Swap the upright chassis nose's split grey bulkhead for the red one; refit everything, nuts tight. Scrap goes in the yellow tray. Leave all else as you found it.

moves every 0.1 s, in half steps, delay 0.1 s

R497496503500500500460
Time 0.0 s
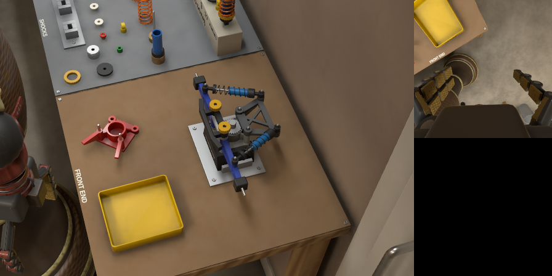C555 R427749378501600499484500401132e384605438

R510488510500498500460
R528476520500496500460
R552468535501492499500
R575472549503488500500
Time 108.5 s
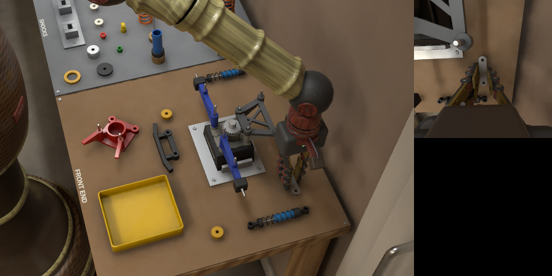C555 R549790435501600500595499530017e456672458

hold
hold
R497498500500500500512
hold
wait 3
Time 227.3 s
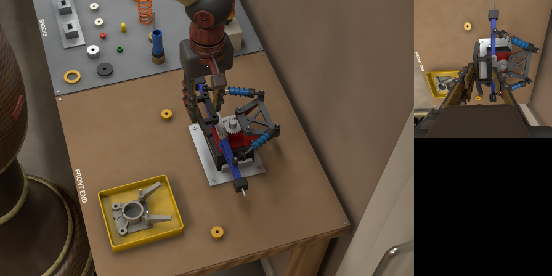C555 R503754454500600500595500530040e423618469

R508506497
R501498499
hold
hold
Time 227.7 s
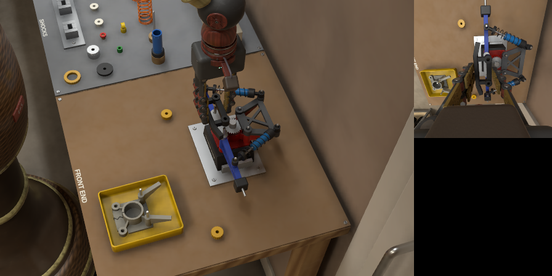C555 R507755453501600500595499530040e425620469

hold
R497502497
R497506497500502500500
R497510497
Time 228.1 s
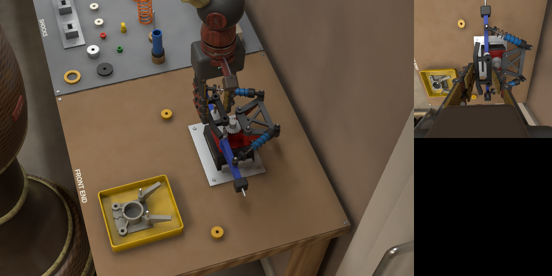C555 R506755453501600500595499530040e425620469

R497508497
R497508497
R499508499
R497508500
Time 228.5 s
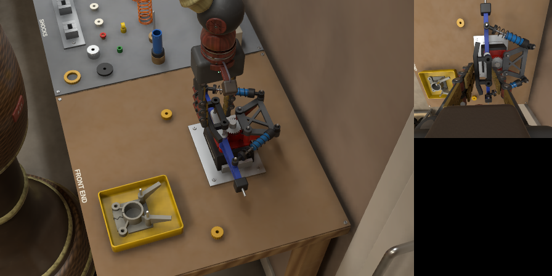C555 R506758453501600500596499529040e426621468

R497508500
R497508500
R497508500
R497508500
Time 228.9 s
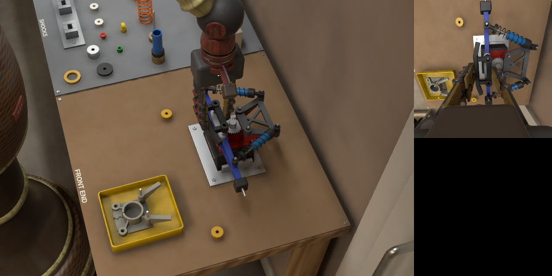C555 R506760453501600500596499529040e427622468

R497508500
R497508500
R497508500
R497508500
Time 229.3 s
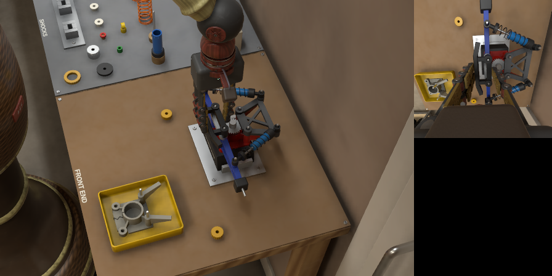C555 R506763453501600500596499529040e428624468

R497504500
R497500500
hold
hold
R499498499500500500515
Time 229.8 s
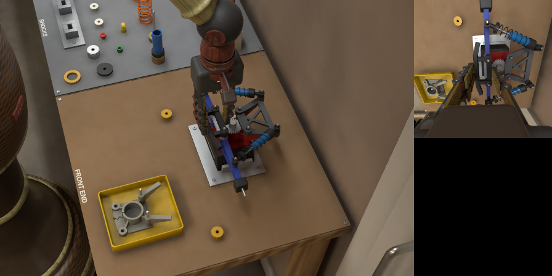C555 R506764453501600500596499529040e429624468

R499496499
hold
hold
hold
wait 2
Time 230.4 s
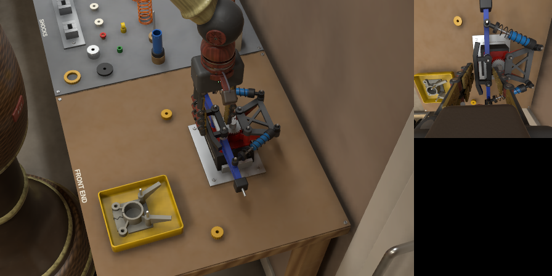C555 R507764453501600500596499529050e429625468

hold
R496478499
R497460497500500500482
R500454486
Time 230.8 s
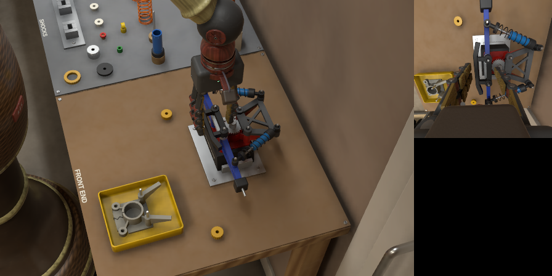C555 R506763453501600500596500529055e428624468

R497462469
R501476439
R503488415
R501504402
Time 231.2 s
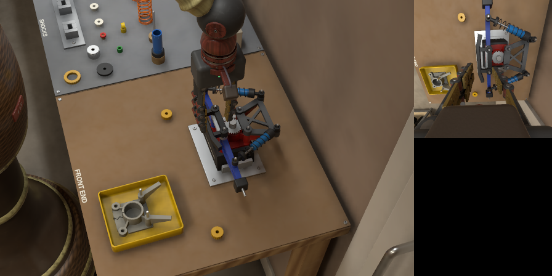C555 R507755446501600500596499529041e426621465

R501512400
R501524402
R503530407499498499500
R501542414
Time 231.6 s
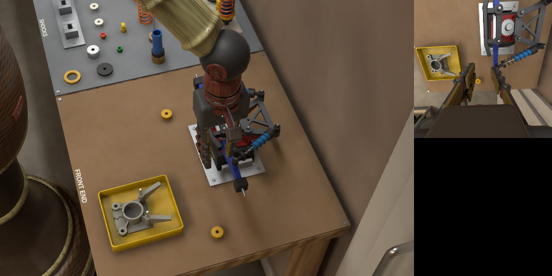C555 R508758425500600501596500529037e428626454

R501552419
R498564431499500499500
R498570445
R498568465
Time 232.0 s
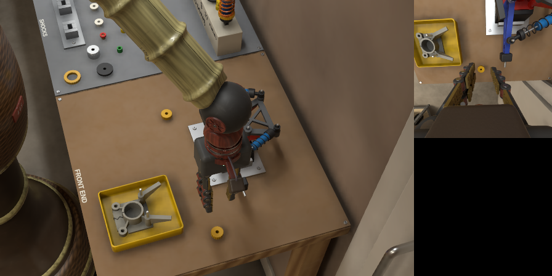C555 R508769407501600501595499530037e432636444

R500558483
R499540496
R497522503
R497508503
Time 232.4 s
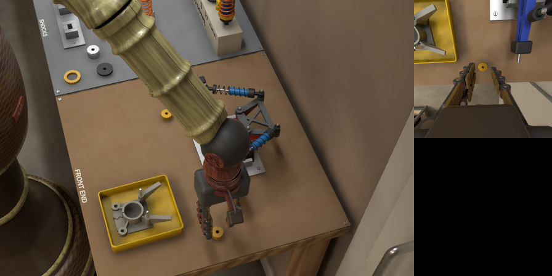C555 R509783402501600500595499530037e436646439

hold
hold
hold
hold
hold
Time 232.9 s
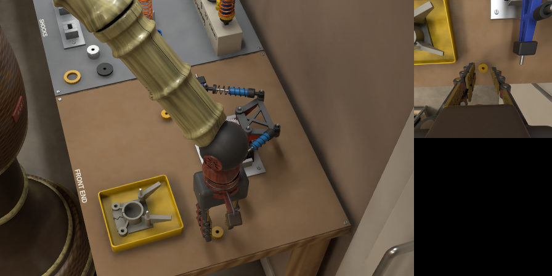C555 R509784402501600500595499530037e436647439

R499496507
hold
hold
hold
R499508501
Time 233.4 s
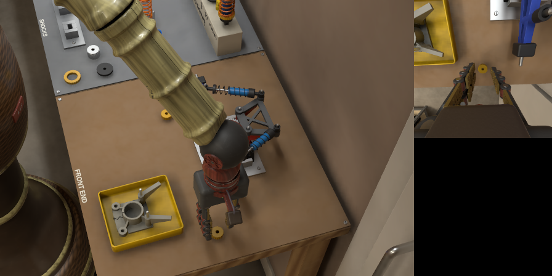C555 R509784402501600500595499530037e436646439

R499518499
R497524500
R499518501500500500479
R499510501
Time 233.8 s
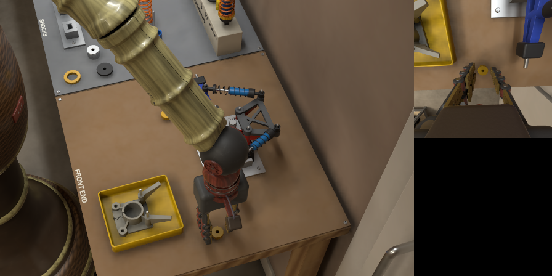C555 R509789402501600500595499530037e438649439

hold
hold
R497496503
hold
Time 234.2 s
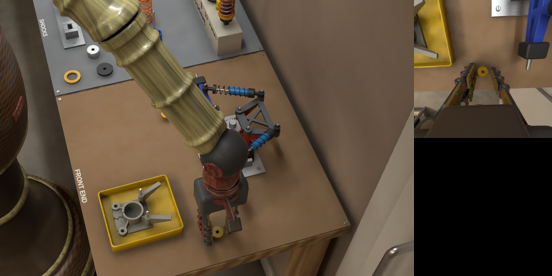C555 R509790402501600500595499530030e438650438

hold
hold
hold
R499472504499498499500
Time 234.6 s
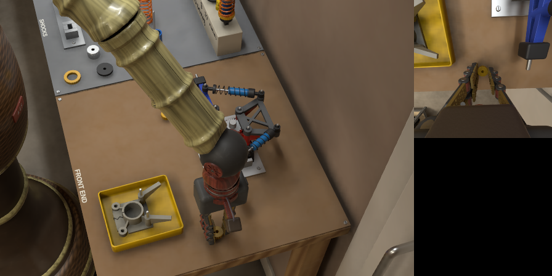C555 R509790402501600500595499530022e438650438

R500444508499494499490
R501416521500486500500
R497406540501480501500
R502404558500474500500
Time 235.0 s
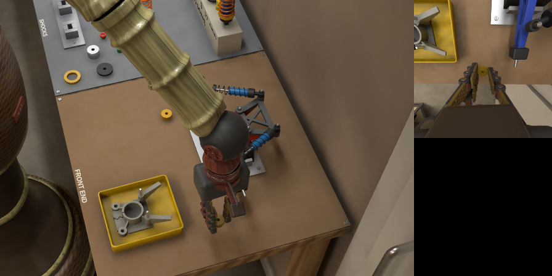C555 R509778405502600500593499537022e435643441

R502414572500470500500
R503428585500466503500
R505438592500466503500
R505448598501466501500
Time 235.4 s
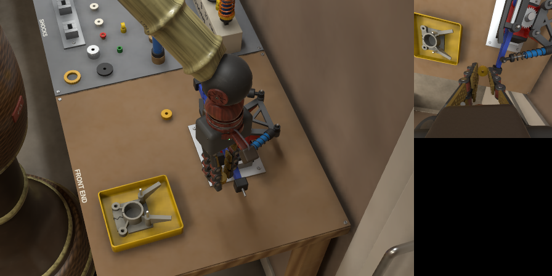C555 R510761421502600499582499557022e430630451

R503456599501470501500
R503470593501476501500
R503484582501482499500
R500502559503488500500
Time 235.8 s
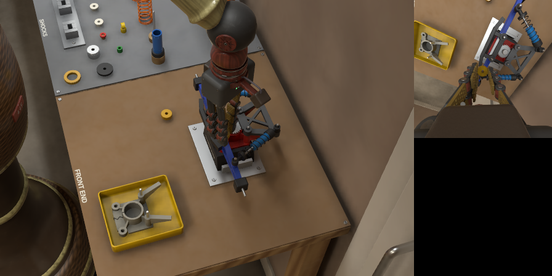C555 R511753441501600499569500572022e428623462

R500510534503492500500
R499508513
hold
hold
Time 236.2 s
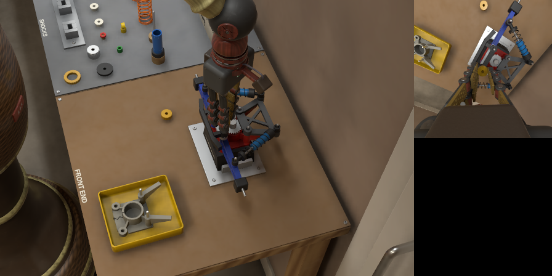C555 R512755448501600500565499576022e428623466

hold
hold
hold
R499498499
R499498496
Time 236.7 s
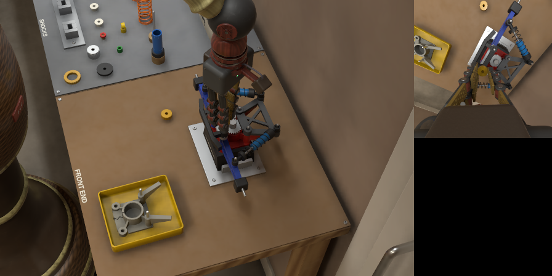C555 R511755448501600500565499576022e428623466

hold
hold
hold
R497500500
R499504499497500500500
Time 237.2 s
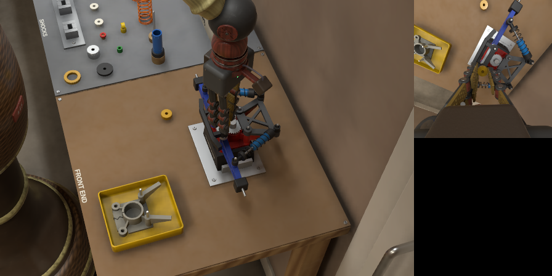C555 R511755447501600500565499576022e428623466

R497508497
R499508499
R497508500
R497508500
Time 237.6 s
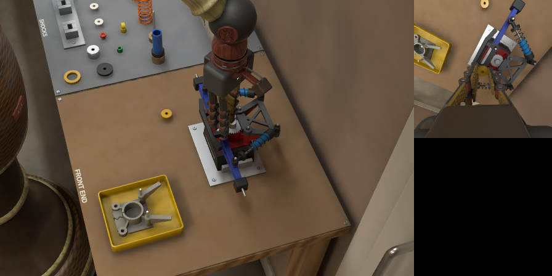C555 R512757447501600499565500576022e429624466

R496508499
hold
hold
R494504500500546500500
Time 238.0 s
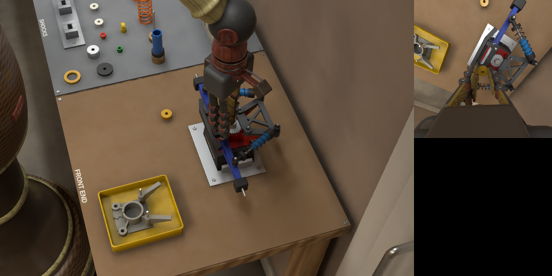C555 R512758447502600499565500576022e429624466

R494504500500592500500
R494504500501612499500
R494504500501614499500
R494504500501614499500
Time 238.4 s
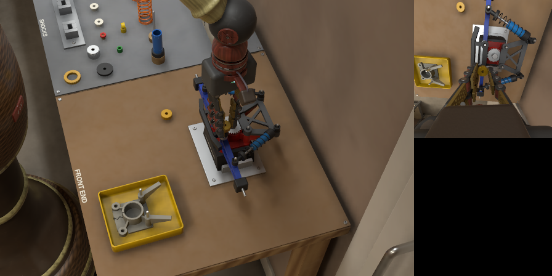C555 R512758447501600499595499532022e430624466

R494504500501614499500
R496504501501614499500
R496504501501614499500
R496504501501612499500
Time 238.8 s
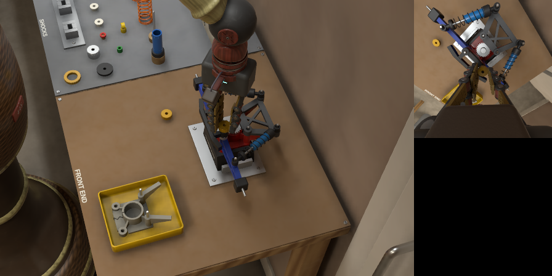C555 R512758447501600499588499452022e430625466

R496504501501612499500
R496504501501614499500
R496504501501614499500
R496504501501614499500
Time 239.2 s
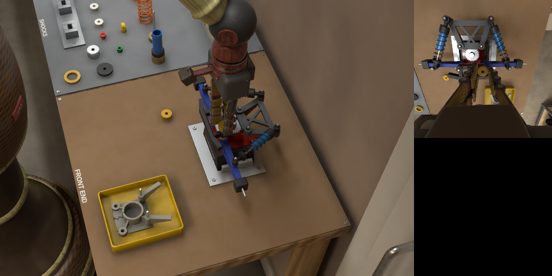C555 R512758447501600499524499403022e430625465

R497504500500614500500
R497504500500614500500
R497504500500614497500
R497504500500614497500
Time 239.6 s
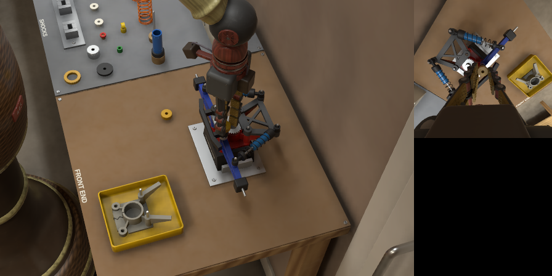C555 R511758447501600499444500417022e430625465

R497504500501614499500
R497504500501614499500
R497504500500614497500
R497504500500612497500
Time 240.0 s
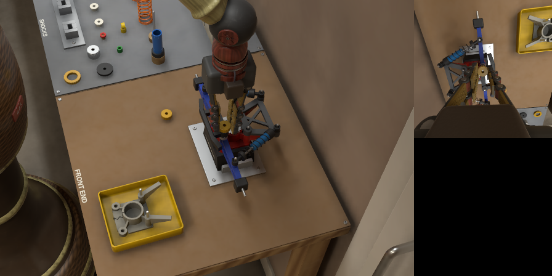C555 R511758447501600499401500485022e430625465

R497504500500610497500
R497502500501598499500
R496500499501582499500
R496498499500574497500
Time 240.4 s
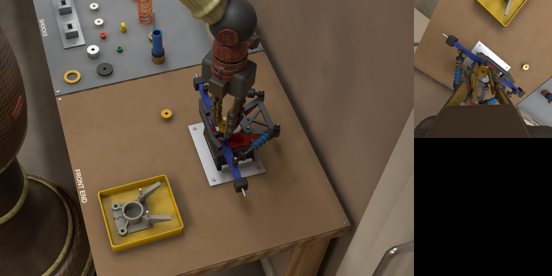C555 R512758447501600499419501559022e430625465

R496498499499574499500
R496496499500574500500
R496494499500568500500
R496494499499542499500
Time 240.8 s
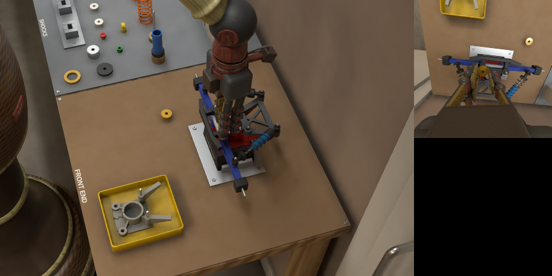C555 R512758447501600500462501592022e430625465

hold
R496494499500502500500
hold
hold
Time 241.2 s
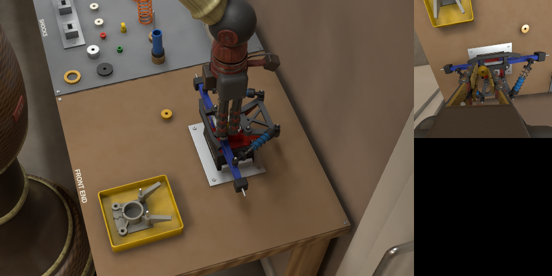C555 R512758447501600499480501598022e429624465

R496498499500500500510
R494500500500500500509
R494500500500498500500
R496500499499490501500
R499498499500452500500
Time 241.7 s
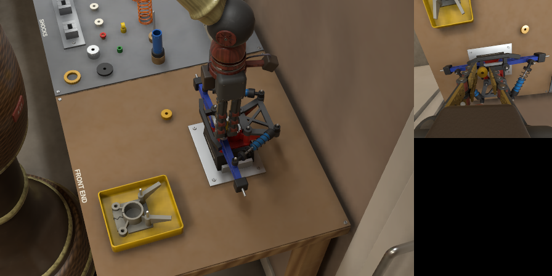C555 R511759447501600499479501598031e429624465

R499496499500410500500
R499496499500390500500
R499496499500388500500
R497496500499388501500
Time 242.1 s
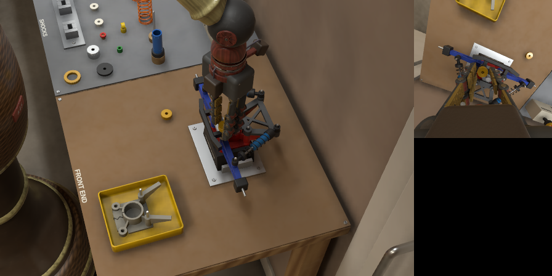C555 R511759447501600499425501566031e429625465

R497496500499386501500
R497496500500386500500
R497498497501388501500
R497498497501388501500
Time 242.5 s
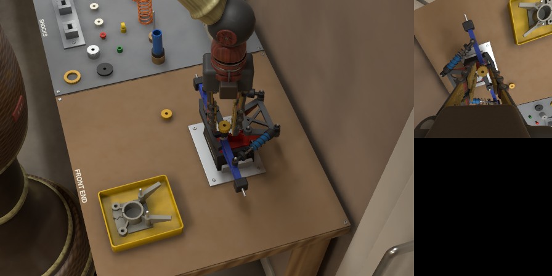C555 R511759447501600499401501488031e429624466

R499498499500388500500
R497496500500386500500
R496496501499386501500
R497496500500388500500
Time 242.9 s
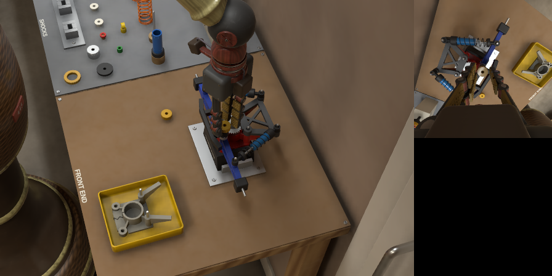C555 R511759447501600500442500418031e430625465

R499496499500388500500
R499496499500386500500
R497498500500386500500
R497498500499388501500
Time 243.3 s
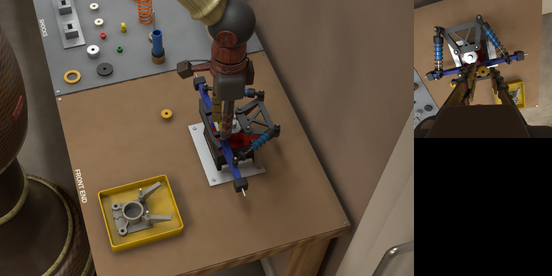C555 R511759447501600500522499402031e429625465

R497496500499388501500
R499496499500388500500
R499498499500388500500
R496498499500386500500
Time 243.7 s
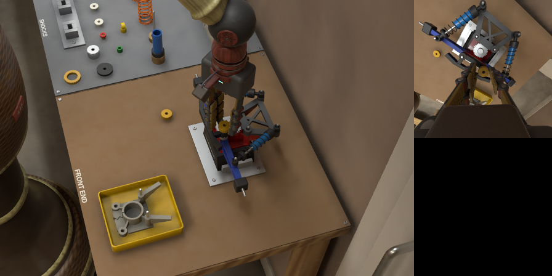C555 R511759447501600499587499450031e430625465

R497496500500386500500
R497496500500388500500
R499496499500388500500
R497496500499386501500
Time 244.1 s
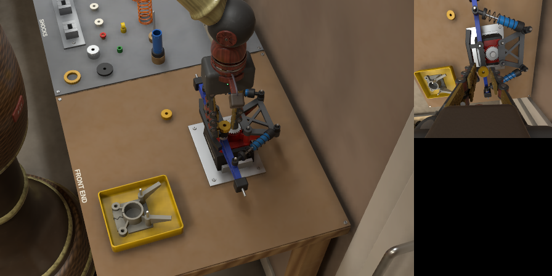C555 R511759447501600499595499531031e430625465

R497496500499394501484
R497496500500434500500
R497498497500474500500
hold
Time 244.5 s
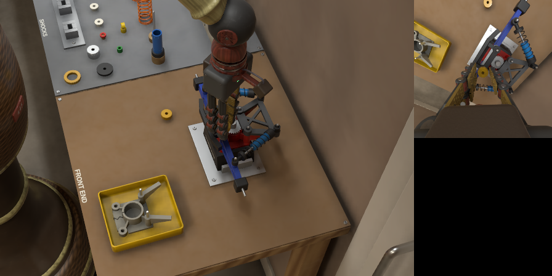C555 R511759447501600499560500580029e430625466

hold
hold
R496496499
hold
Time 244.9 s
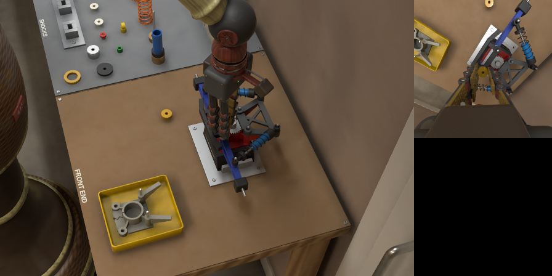C555 R512759447501600499559500581023e430625466

R496496499500502500490
hold
hold
R496496499500546500500
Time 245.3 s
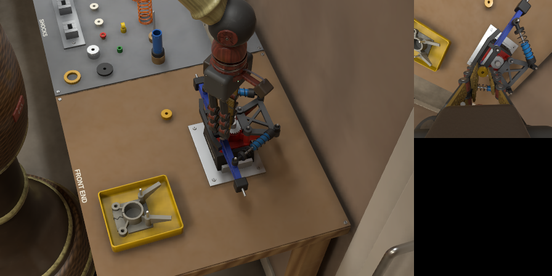C555 R512759447501600499560500580022e430625466

R496496499501592499500
R496496499501612499500
R496496499500616500500
R496496499500616500500
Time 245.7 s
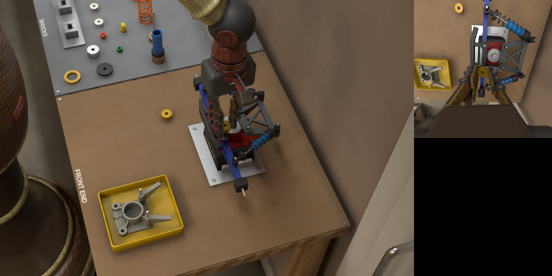C555 R512759447501600499596499529022e429624466

R494496500501614499500
R493496499501614499500
R493496499501616499500
R494496500500616500500
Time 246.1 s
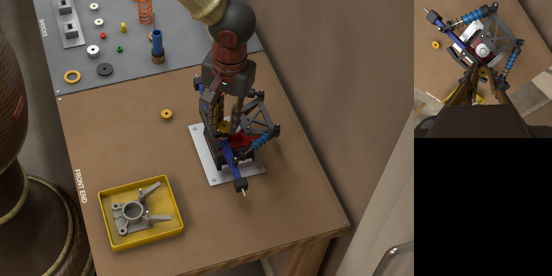C555 R512759447502600499586498449022e429624466

R494496500500616500500
R494496500500614500500
R494498500501614499500
R494498500501614499500
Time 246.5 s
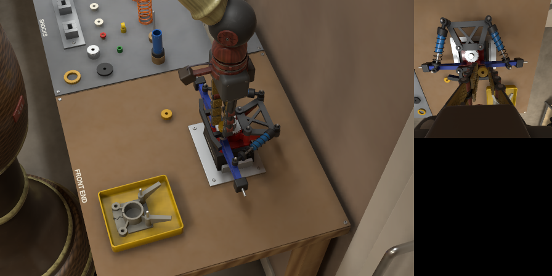C555 R512759447501600499520499402022e429625466

R494498500501616499500
R494498500501616501500
R496498501501616501500
R496498501501614499500
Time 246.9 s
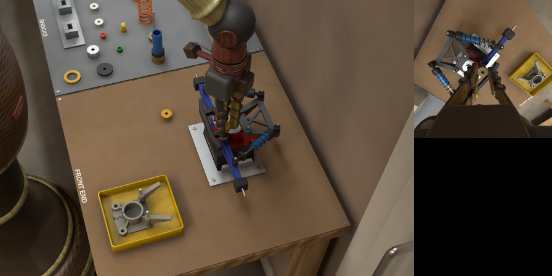C555 R512759447501600499440500420022e430625465

R496498501501614499500
R496498501501614499500
R496498501501614499500
R497498500501614499500
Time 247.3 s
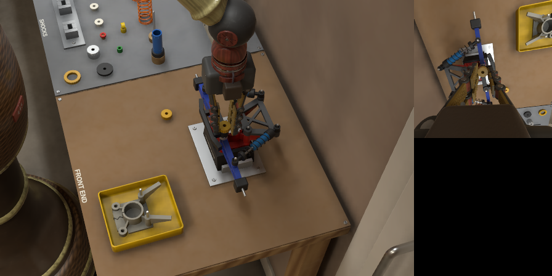C555 R512759447501600499400501491022e430625466

R496498499501614499500
R496498499501614499500
R496498499500614500500
R496498499499614499500
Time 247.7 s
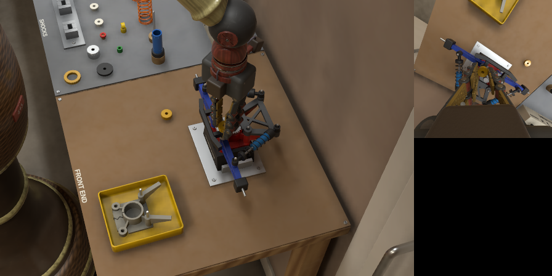C555 R512759447501600500427501568022e430625465

R496498499499606499510
R496498499500566500509
R496498499500524500500
hold
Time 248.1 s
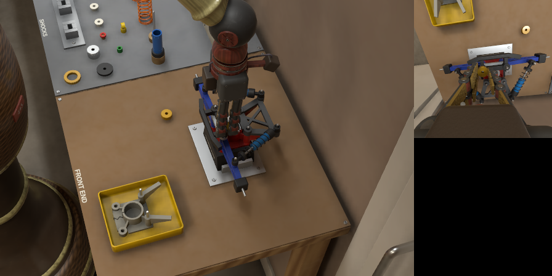C555 R512759447501600499479501598022e430625465

R496496499500490500500
R497496500500452500500
R497496500500412500500
R499496499500390500500
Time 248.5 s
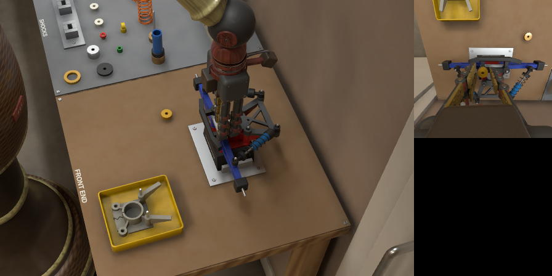C555 R511759447501600499458501591032e430625465

R499496499500386500500
R499496499500388500500
R497498500500388500500
R497496500500388500500
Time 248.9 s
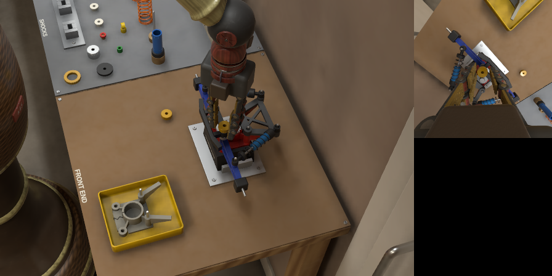C555 R511759447501600499405501530031e430625465

R497496500499388501500
R499496499499386501500
R499498499500386500500
R497498500501388501500
